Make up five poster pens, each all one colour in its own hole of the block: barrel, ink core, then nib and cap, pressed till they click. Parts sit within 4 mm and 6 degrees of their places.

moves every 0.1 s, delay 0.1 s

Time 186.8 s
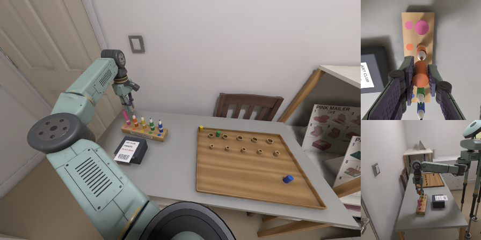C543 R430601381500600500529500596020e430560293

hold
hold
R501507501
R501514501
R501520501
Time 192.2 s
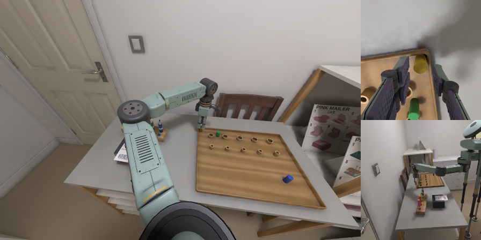C543 R533632378500600500529500596032e461570322

R500508500
hold
hold
R500500500500500500485
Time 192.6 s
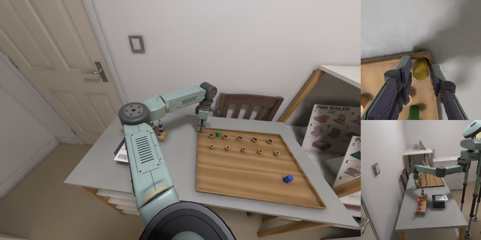C543 R533635378500600500529500596028e461571322

hold
hold
hold
hold
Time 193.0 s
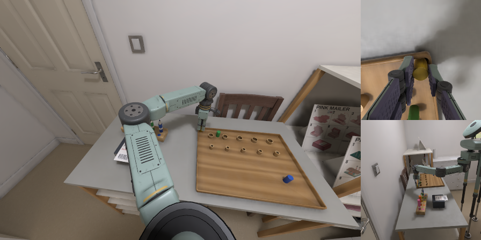C543 R533635378500600500529500596020e461571322

hold
R500500500500500500490
hold
hold
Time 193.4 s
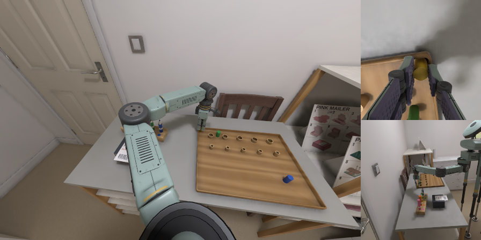C543 R533635378500600500529500596020e461571322

hold
hold
hold
R500486500
R498472500
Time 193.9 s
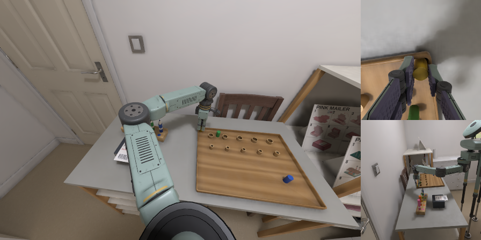C543 R533633377500600500529500596020e461570322

R488460500
R477457499
R465462500
R456470499
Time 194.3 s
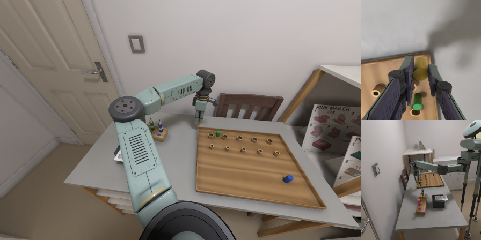C543 R524616378500600501529499596020e456562318

R451477499
R448480500
R448484500
R447485499
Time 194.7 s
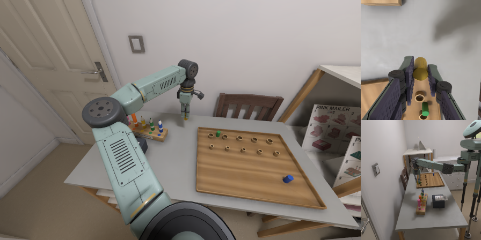C543 R502607377500600501529499596020e444559308

R447486499
R446485499
R447486500
R448486500
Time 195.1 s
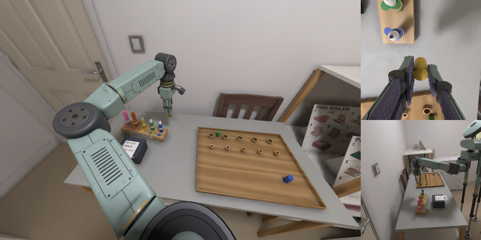C543 R479601377501600500529499596020e436557299

R447486499
R446486499
R446489499
R448493500
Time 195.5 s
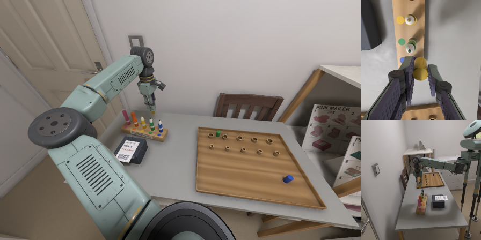C543 R456595377501600500529500596020e431556293

R460502500
R474509500
R487508500
hold
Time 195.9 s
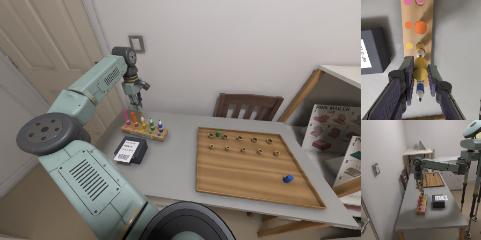C543 R444597377500600500529500596020e429557290

hold
hold
R501507500
R502514500
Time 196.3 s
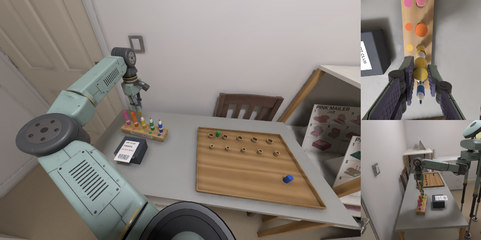C543 R444598377500600500529500596020e428558290

R502520500
R501521501
R500520500
R500518500
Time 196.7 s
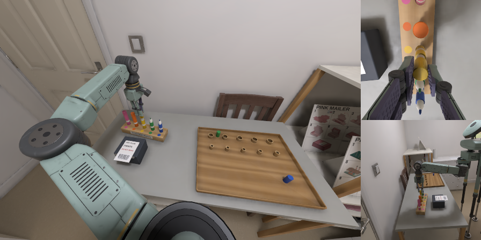C543 R444607377500600500529500596020e427562290

R500516500
R500513500
R500513500
R500517500
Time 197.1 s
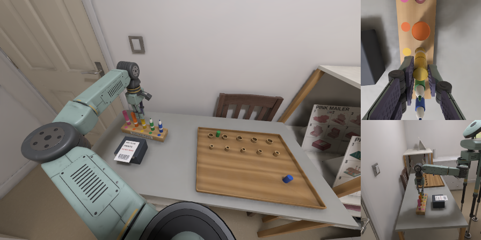C542 R444610378500600501529499596020e426564290

hold
hold
hold
R499510501
R499504501
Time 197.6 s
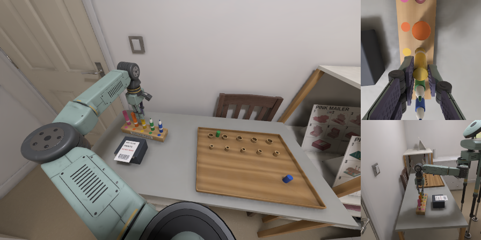C542 R444610378500600501529499596020e426564290

R500502501
R500501500499500500514
hold
hold
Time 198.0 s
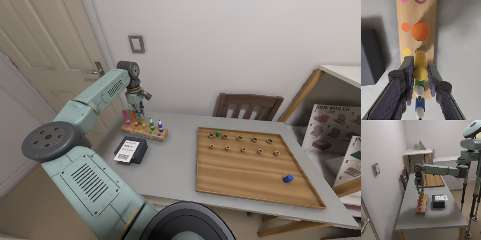C543 R444610377500600500529500596024e427563290

hold
R501499500
hold
hold
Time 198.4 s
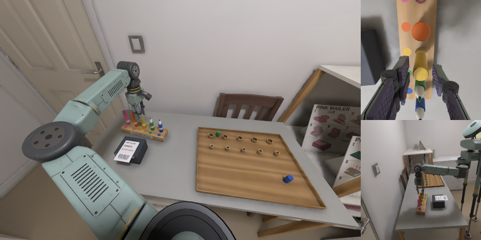C543 R444610377500600500529500596034e427563290

hold
R500487500
R504475500
R520473498
R537480497
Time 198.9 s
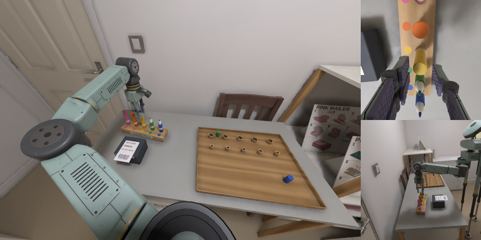C543 R446603377500600500529500596034e428559291

R548492496
R552502496e507502511
R551509496
R552512496
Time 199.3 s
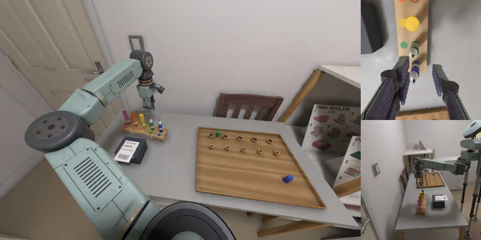C543 R466601375500600500529500596034e431559295

R552512496
R551512496
R551513496
R550513496
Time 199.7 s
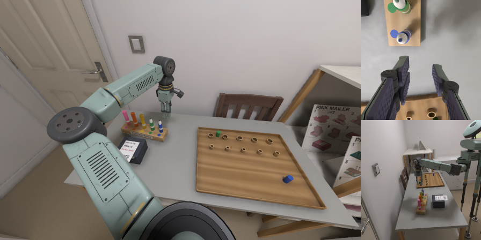C543 R488606373499600500529500596034e437560302

R552513496
R551512496
R552512496
R552513496
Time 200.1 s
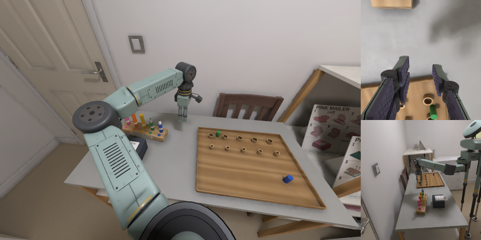C543 R510611371499600500529500596034e447561311

R552513496
R552513496
R551513496
R550514496
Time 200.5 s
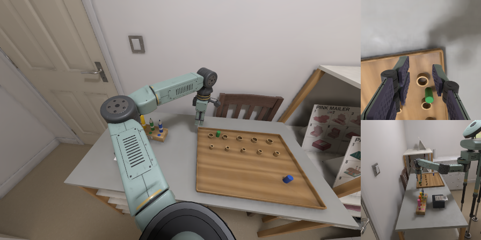C543 R532617369500600499529501596034e460562320

R551516496
R547517496
R537518497
R524517498
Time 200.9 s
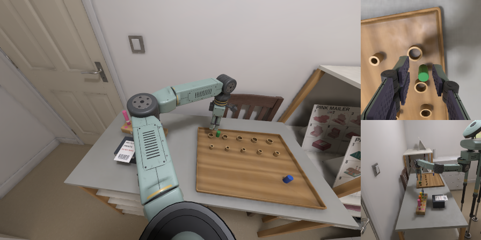C543 R553624367500600499529501596034e474565327

R510510499
hold
hold
hold
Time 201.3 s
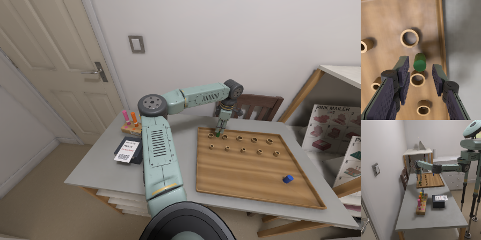C543 R557628367500600500529500596034e476567327

hold
R501512499
R501523498500500500494
R501524499
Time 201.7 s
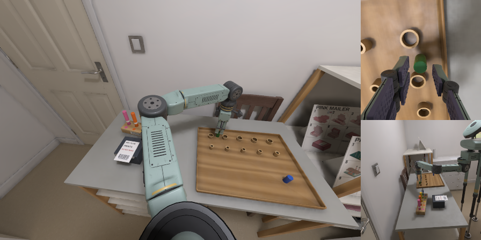C543 R557633367500600500529500596033e476569328

R500516500
R500508500
hold
hold
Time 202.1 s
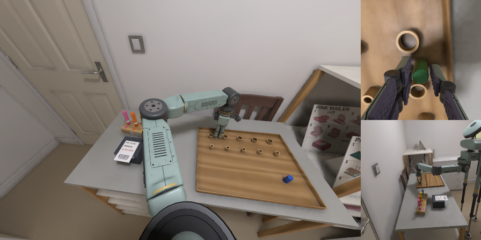C543 R557637367500600500529500596028e476571328

R500500499500500500485
hold
R500500500
hold
hold
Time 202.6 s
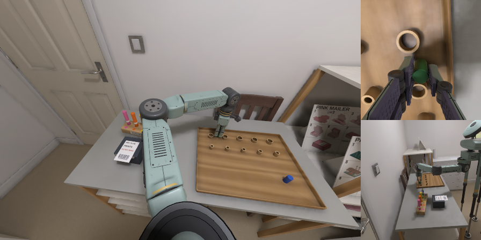C543 R557637367500600500529500596020e476571328

hold
hold
R500500500500500500490
hold
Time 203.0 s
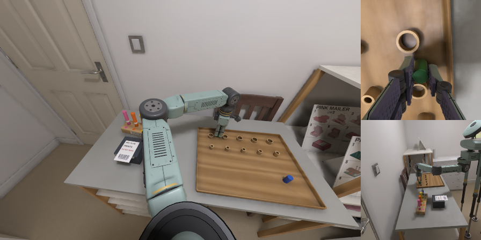C543 R557637367500600500529500596020e476571328

hold
hold
hold
R497488500
R492475501
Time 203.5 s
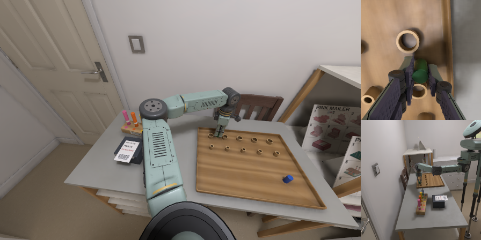C543 R557637366500600500529500596020e476570328

R479467502
R465468502500500500500
R456472502
R453476502
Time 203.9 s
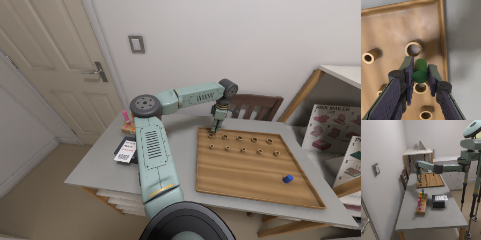C543 R546623367500600501529499596020e465563323

R452481503
R450482503
R451484502
R451484502
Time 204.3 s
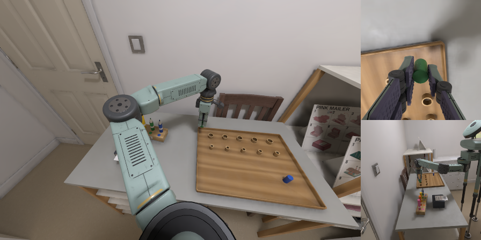C543 R526615369500600500529499596020e451560314

R450485503
R451484503
R451484503
R450484503
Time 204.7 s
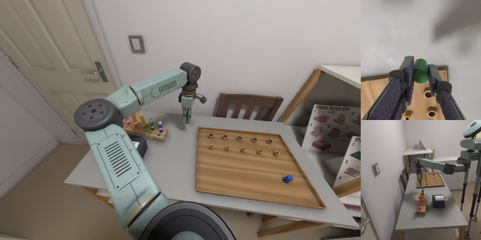C543 R505608370500600500529500596020e440558305

R450484503
R450484502
R450484503
R449486503
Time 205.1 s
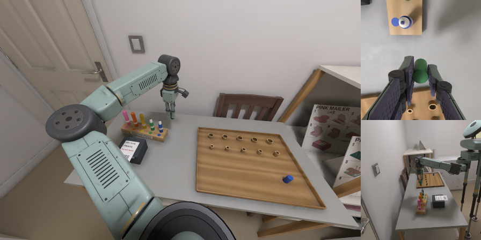C543 R483601371500600500529500596020e433557296

R449488503
R450492502
R462500502
R476507501
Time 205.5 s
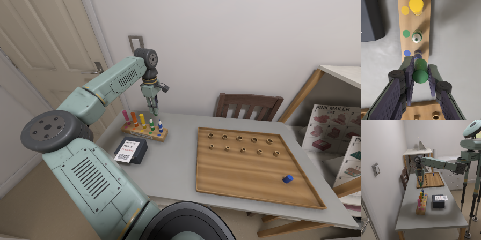C543 R462597372501600500529500596020e429557290

R488507501
hold
hold
hold
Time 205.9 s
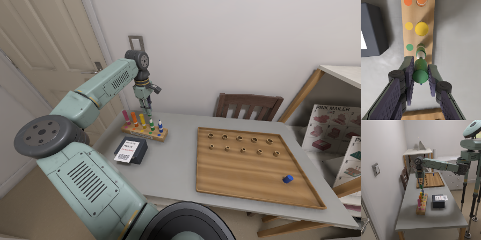C543 R457599373500600500529500596020e428558290

R500507500
R499515501
R499521501
R500522500
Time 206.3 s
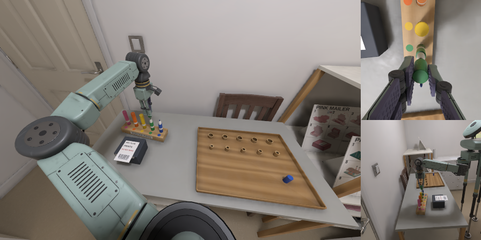C543 R457603373500600500529500596020e427560290

R500520500
R500519500
R500516500
R500513500
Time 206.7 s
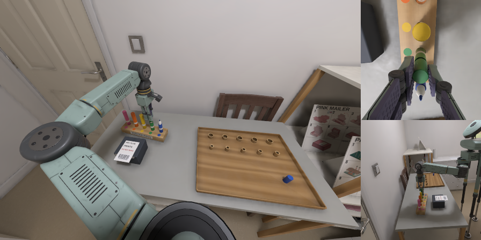C543 R457611373500600500529500596020e426564289

R500513500
R500517500
hold
hold
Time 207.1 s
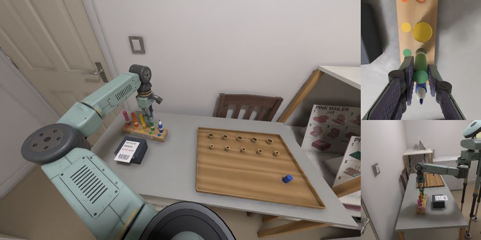C542 R457612373500600501529499596020e426565290

R499510501
R499504501
R500502501
R500501500500500500514
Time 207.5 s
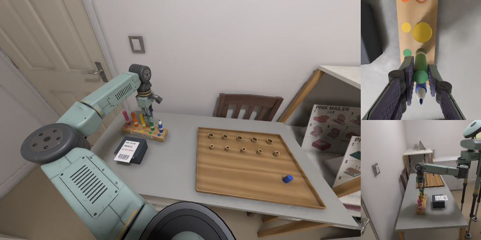C543 R457611373500600500529500596020e426564289

hold
hold
hold
hold
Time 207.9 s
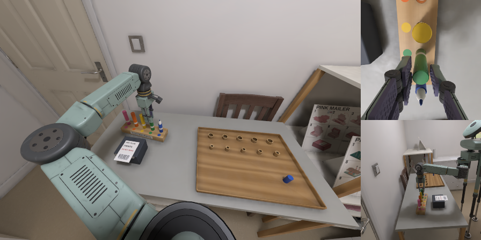C543 R457612373500600500529500596034e426564289

hold
hold
hold
R500486500
R504474499
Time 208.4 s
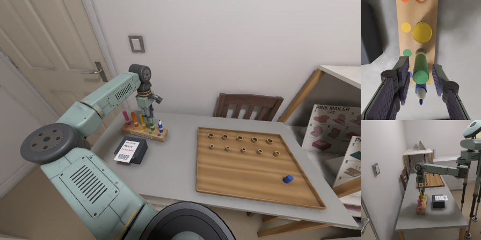C543 R457610373500600500529500596034e426563289

R520473492
R537483484
R547493479
R548500478
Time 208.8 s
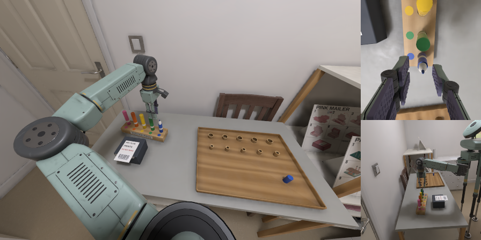C543 R470602367500600500529500596034e428558289

R549505478
R550507478e506501509
R551508478e508502512
R550508478
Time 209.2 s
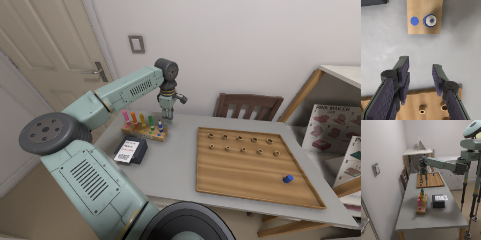C543 R492604357499600501529500596034e430557293

R550507478
R550507478
R550508478
R549508478
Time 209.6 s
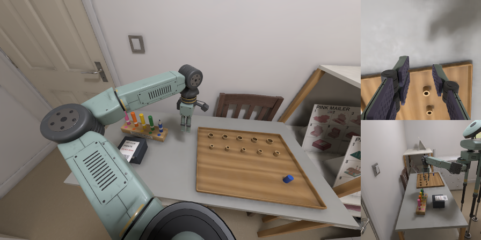C543 R513607348499600500529500596034e437555300

R550507478
R551507478
R549507479
R550507478
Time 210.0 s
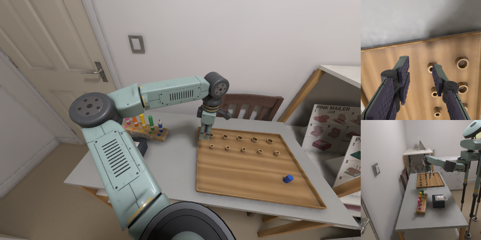C543 R534610338500600500529500596034e449553310

R549507478
R550508478
R549507479
R550507478
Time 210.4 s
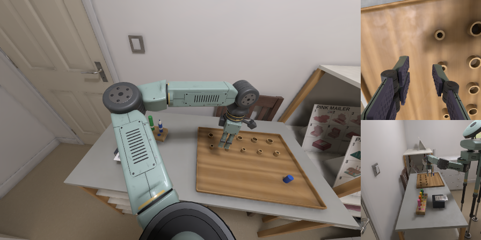C543 R555613329500600500529500596034e466551319

R550507478
R549507479
R550507478
R548507479
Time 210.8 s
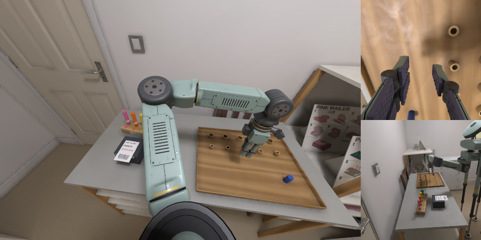C543 R576617319499600500529500596034e487550325

R550507478
R550507478
R549508478
R549509478
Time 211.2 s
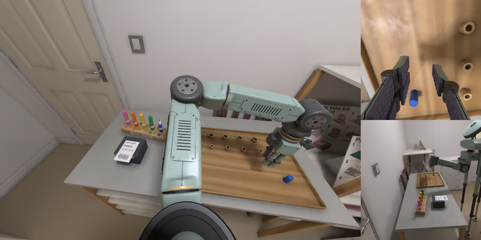C543 R598620309499600500529500596034e510551326

R549511478
R546512480
R537514484
R524514490
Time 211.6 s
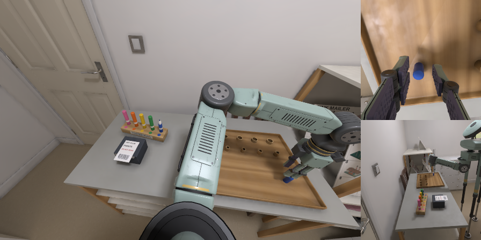C543 R616625301499600500529500596034e530555323

R511509496
hold
hold
hold
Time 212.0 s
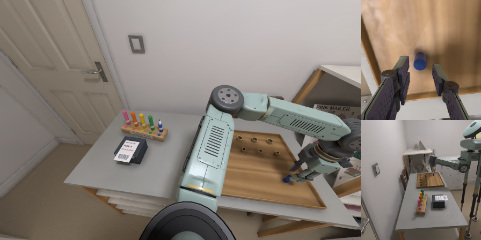C543 R619627300500600500529500596034e533556323

R499517500
R499532499500500500494
R500531499
R500518499
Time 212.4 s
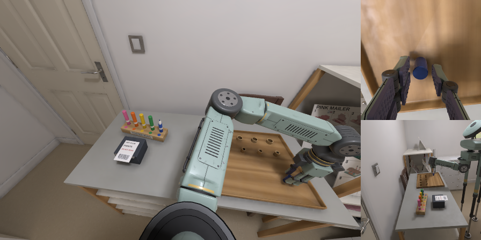C543 R619637299500600500529500596028e533561323

R500508499
hold
hold
R500499500500500500485
hold
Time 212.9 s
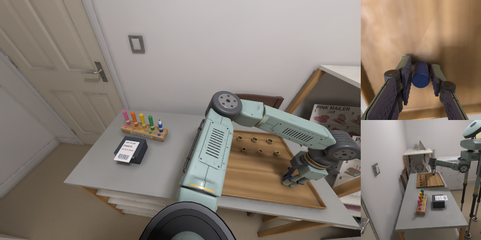C543 R619639299500600500529500596028e534562324

hold
hold
hold
hold
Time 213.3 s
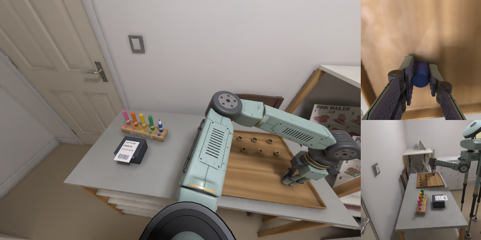C543 R619639299500600500529500596020e534562324

hold
R500500500500500500490
hold
hold
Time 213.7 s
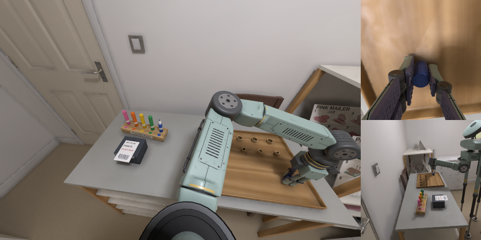C543 R619639299500600500529500596020e534562324

hold
hold
R497488502
R491475504
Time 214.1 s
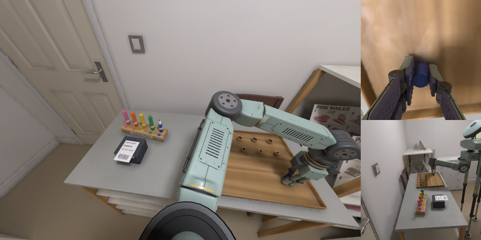C543 R619639299500600500529500596020e533561324

R478469510
R465473516
R456478521
R453483521
